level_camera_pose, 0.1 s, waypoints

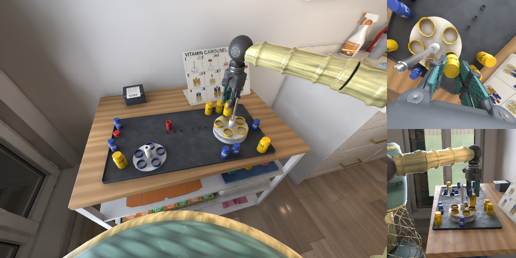R 171 424 602, 0 100 0, -52 0 85, 31. Camera 1372, 0 71 70, 100 0 0
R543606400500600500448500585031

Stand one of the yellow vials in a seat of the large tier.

R543609400500600500448500585022
